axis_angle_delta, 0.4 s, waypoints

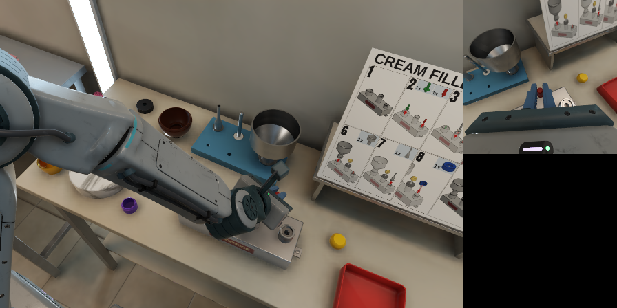R 583 -187 154, 73 -16 -67, -22 -98 -1, 11. Camera 219 -242 765, 53 26 -81, 51 -86 6

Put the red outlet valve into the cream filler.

position: -1.5 -2.3 -1.1; rotation: 0.00 0.00 -1.00 2.0; gripper: 0.0
